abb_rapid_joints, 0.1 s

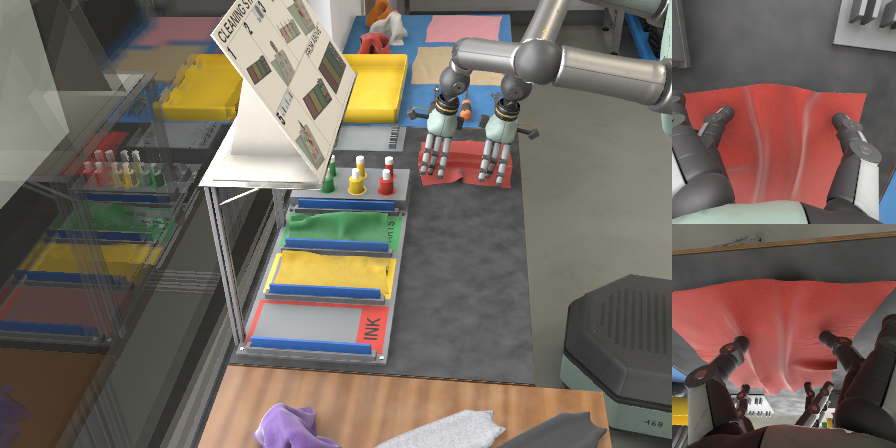R joints 111 -11 -115 85 -65 9 87, 526 115 21, 25 -1 -97, -16 99 -5, 82, tips 0 -51 145, 23 102 129, 0 49 147, -23 102 129. L joints 105 16 -118 76 -64 8 -109, 679 113 20, 24 0 -97, 17 -98 4, 116, tips 0 68 145, 23 -102 129, 0 -66 146, -23 -102 129. Torso joints 604. Base. Camera 302 1888 1097, 29 -76 -58, -95 -31 -7
T_ROB_R: MoveAbsJ [111.0,-11.4,-115.1,85.0,-64.9,8.7,87.0], vmax, fine, tool0;
T_ROB_R: g_MoveTo 82.5;
T_ROB_R: Set_thumb [0.0,-50.8,144.8];
T_ROB_R: Set_index [23.0,102.3,129.2];
T_ROB_R: Set_middle [0.0,49.3,146.5];
T_ROB_R: Set_ring [-23.0,102.4,129.0];
T_ROB_L: MoveAbsJ [105.3,16.0,-117.6,75.5,-63.7,7.7,-108.6], vmax, fine, tool0;
T_ROB_L: g_MoveTo 116.4;
T_ROB_L: Set_thumb [0.0,67.7,145.4];
T_ROB_L: Set_index [23.0,-102.2,128.9];
T_ROB_L: Set_middle [0.0,-66.3,146.3];
T_ROB_L: Set_ring [-23.0,-102.4,129.2];
Set_torso [604.5];
Set_base [0.0,0.0,0.0];

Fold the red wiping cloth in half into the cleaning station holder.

T_ROB_R: MoveAbsJ [110.8,-12.2,-115.2,84.3,-65.1,8.9,87.0], vmax, fine, tool0;
T_ROB_R: g_MoveTo 84.2;
T_ROB_R: Set_thumb [0.0,-51.4,144.8];
T_ROB_R: Set_index [23.0,102.2,129.3];
T_ROB_R: Set_middle [0.0,50.5,147.0];
T_ROB_R: Set_ring [-23.0,102.3,129.1];
T_ROB_L: MoveAbsJ [105.2,17.0,-117.7,75.7,-63.1,7.8,-109.3], vmax, fine, tool0;
T_ROB_L: g_MoveTo 97.0;
T_ROB_L: Set_thumb [0.0,58.2,144.4];
T_ROB_L: Set_index [23.0,-102.0,129.6];
T_ROB_L: Set_middle [0.0,-54.8,146.3];
T_ROB_L: Set_ring [-23.0,-102.3,129.3];
Set_base [0.1,0.0,0.0];
